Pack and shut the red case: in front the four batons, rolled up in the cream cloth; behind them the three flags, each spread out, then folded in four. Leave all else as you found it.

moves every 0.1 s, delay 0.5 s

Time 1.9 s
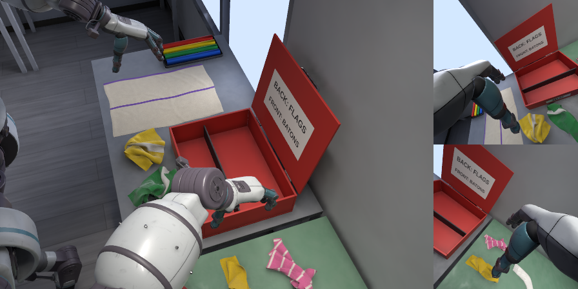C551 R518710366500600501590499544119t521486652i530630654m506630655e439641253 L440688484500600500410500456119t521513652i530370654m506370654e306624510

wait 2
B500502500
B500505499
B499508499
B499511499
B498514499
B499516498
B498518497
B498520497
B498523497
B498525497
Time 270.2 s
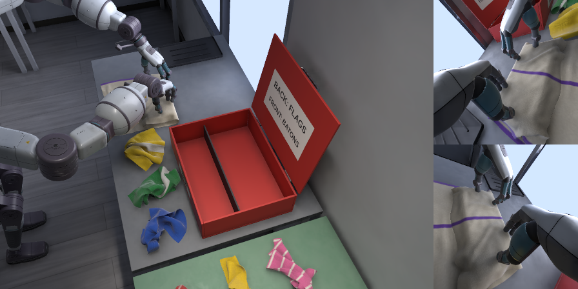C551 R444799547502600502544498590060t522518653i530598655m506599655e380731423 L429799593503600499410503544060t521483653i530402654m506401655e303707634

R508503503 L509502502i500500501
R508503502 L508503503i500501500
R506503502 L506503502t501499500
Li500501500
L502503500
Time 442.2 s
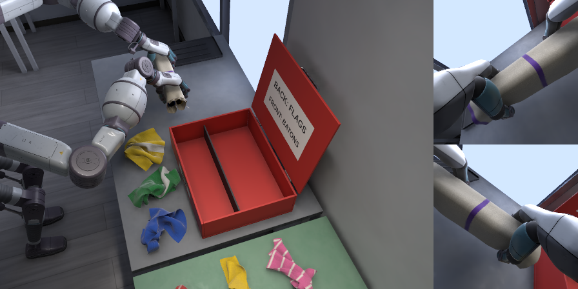C551 R453788548502600501592497539054t522521653i530597654m506595654e398746425 L436788597503600501404503474055t522480653i530403654m506404655e311719651

R502483501 L502482501e503489499
R502483500 L502482500
R501483500 L502482500
R501483500e504489502 L502483500
R502483501e504488502 L502483501
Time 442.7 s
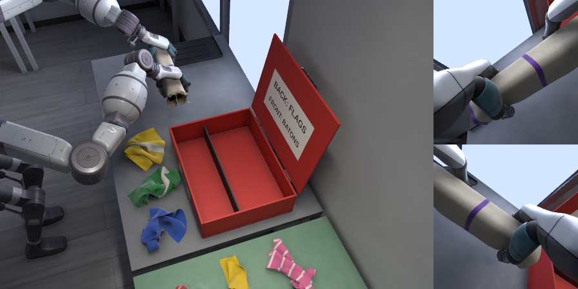C551 R454780549502600502592497539054t522521653i530597654m506595654e400743426 L437779597503600501404503474055t522480653i530403654m506404655e312716651

R502484501 L501484501
R501489501 L501489500
R500495500
hold
hold
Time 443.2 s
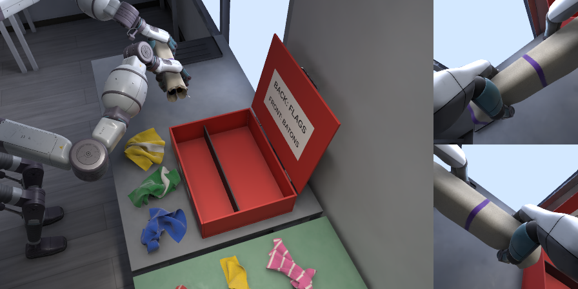C551 R455771549502600502592497539054t522521653i530597654m506595654e401738427 L438771597503600501404503474055t522480653i530403654m506404655e312711651

L500499500
hold
B500498500
B500495500
B500492500
B500489500
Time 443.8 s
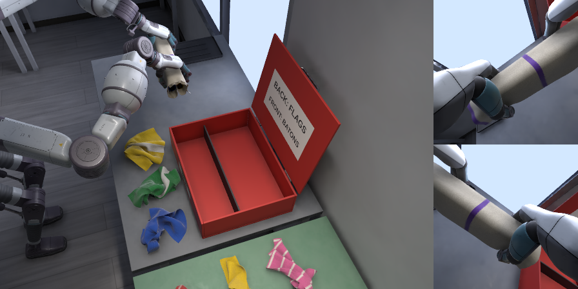C551 R456768549502600502592497539054t522521653i530597654m506595654e402737428 L439767598503600501404503474055t522480653i530403654m506404655e312710651

B500486500
B500483500
B500480500
B500478500
B500476500
B500473499
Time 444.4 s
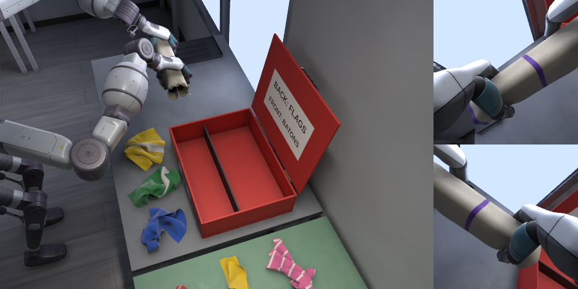C551 R457768545502600501592497539054t522521653i530597654m506595654e403737424 L440767594503600501404503474055t522480653i530403654m506404655e314710647

B500471499
B500468500
B500467500
B500465500
B500463499
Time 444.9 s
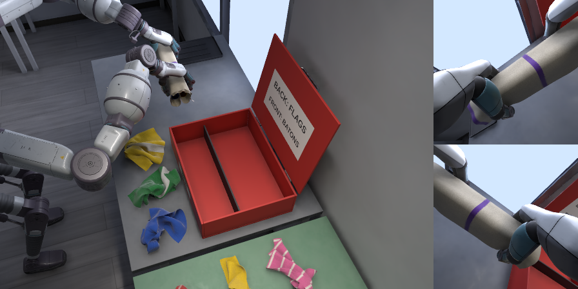C551 R461768534502600501592497539054t522521653i530597654m506595654e407737413 L444767583503600501404503474055t522480653i530403654m506404655e317710636

B500461500
B500460500
B500459500
B500458499
B500458499
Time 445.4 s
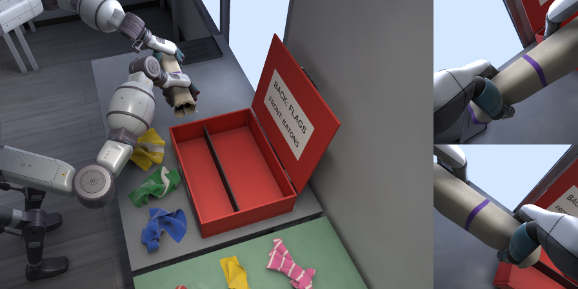C551 R466768518502600501592497539054t522521653i530597654m506595654e412737397 L449767567503600501404503474055t522480653i530403654m506404655e323710620

B500457500
B500457500
B500456500
B500457499
B500457500
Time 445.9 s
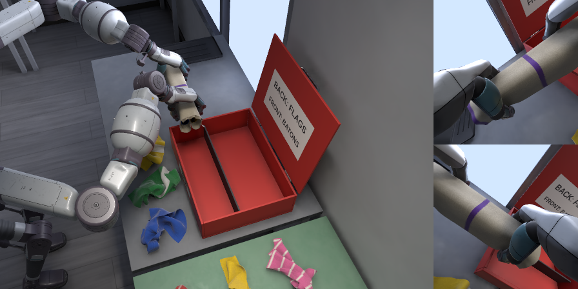C551 R473768498502600502592497539054t522521653i530597654m506595654e419737377 L456767547503600501403503474055t522480653i530403654m506404655e330710601

B500457500
B500458500
B500459499
B500460499
B500461500
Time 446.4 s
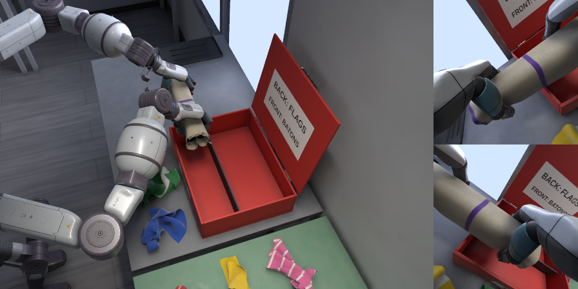C551 R480768477502600502592497539054t522521653i530597654m506595654e426737356 L463767526503600501403503474055t522480653i530403654m506404655e337710580

B500462500
B500464500
B500466500
B500468500
B500470499
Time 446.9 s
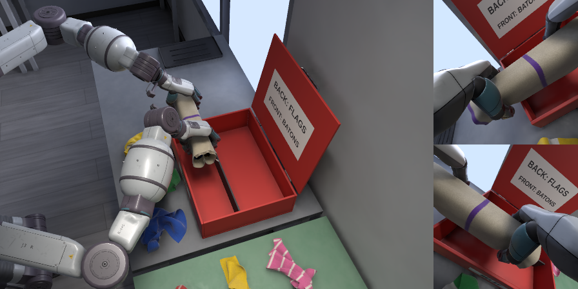C551 R487768458502600502592497539054t522521653i530597654m506595654e432737337 L470767507503600501403503474055t522480653i530403654m506404655e344710561

B500472499
B500475500
B500477500
B500480500
B500482500
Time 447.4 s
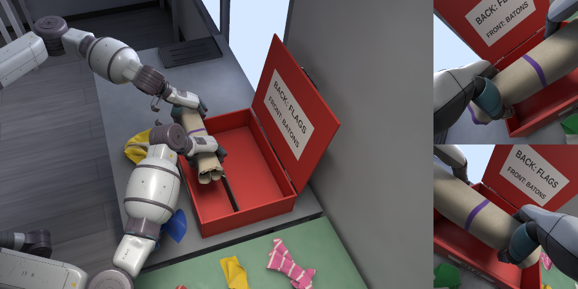C551 R493768442502600502592497539054t522521653i530597654m506595654e438737321 L476767491503600501403503474055t522480653i530403654m506404655e350710545

B500485500
B500488500
B500491500
B500494500
B500496500
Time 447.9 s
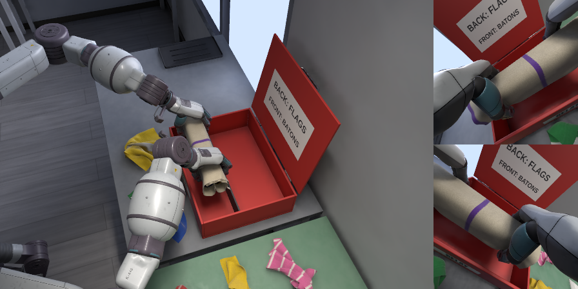C551 R496768431502600502592497539054t522521653i530597654m506595654e441737310 L479767480503600501403503474055t522480653i530403654m506404655e353710534

hold
hold
hold
R499503501 L499503501
R499507501 L499507501
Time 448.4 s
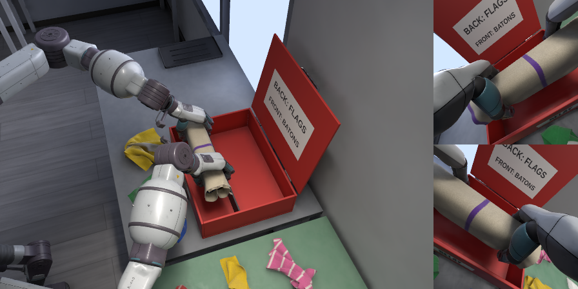C551 R498768427502600502592497539054t522521653i530597654m506595654e443737306 L481767476503600501403503474055t522480653i530403654m506404655e355710530

R499510501 L499509501
R500509501 L500509501500500501500
R499508501 L499509501
R499508501499499500500 L499509501
R499508501 L499509501
R499509501 L499509501
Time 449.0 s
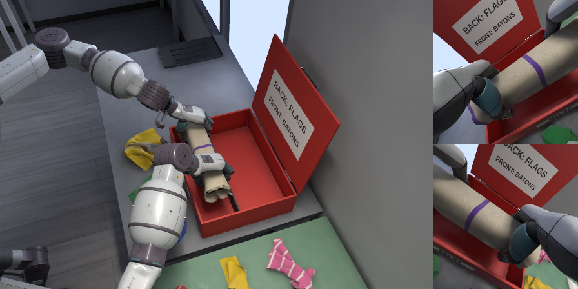C551 R497770427502600501592497539054t522521653i530597654m506595654e442738306 L480769476503600501403503474055t522480653i530403654m506404655e355712530

R499510501 L499509500
R500510500 L499509500
R500509500 L500509500
R500510500 L500510500
R500510500 L500510500e500501500
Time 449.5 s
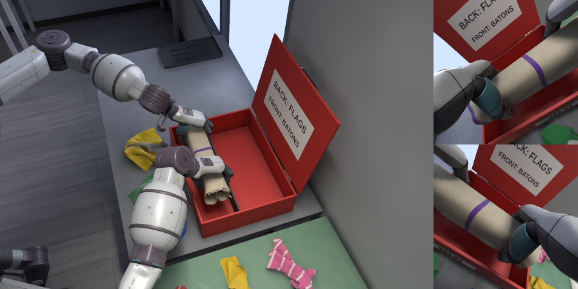C551 R497774428502600501592498539054t522521653i530597654m506595654e442740306 L480774477502600501403502474055t522480653i530403654m506404655e354714530

R499510500 L500510500
R499510500e499502498 L500509500
R500510500e499502498 L500510500
R500510500e499503499 L500510500
R500510500e498504499 L500510500
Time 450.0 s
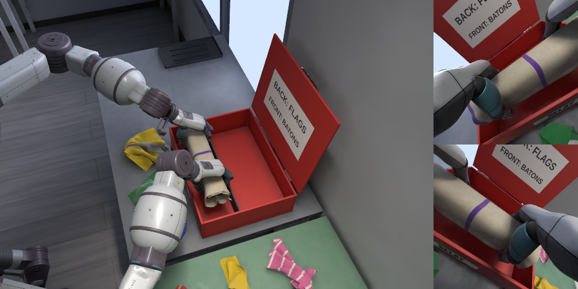C551 R497780428502600501592498539054t522521653i530597654m506595654e441743306 L480779477502600501403502474055t522480653i530403654m506405655e354716530

R499510500 L499509500
R500509500 L500509500
R499510500 L499510499
R500509500 L500510499
R499506500
